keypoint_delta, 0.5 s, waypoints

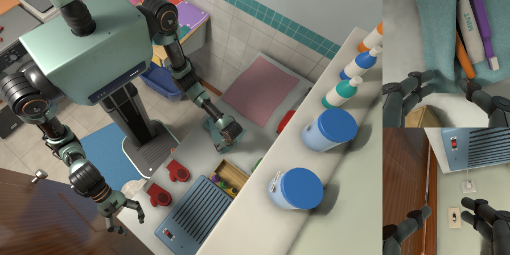R -203 821 -33, 50 64 -58, 76 0 65, 45, tips 0 -32 145, 12 31 146, -12 30 146. L 181 1145 342, 0 100 0, 93 0 36, 35, tips 0 27 146, 12 -26 146, -12 -25 146. Base. Camera 2033, 0 93 37, 100 0 0

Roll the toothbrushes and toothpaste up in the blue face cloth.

R500500500497500497504500503t500500500i500500500m500501500 L499505499504500502496500499t500500500i500500500m500500500 B500500500
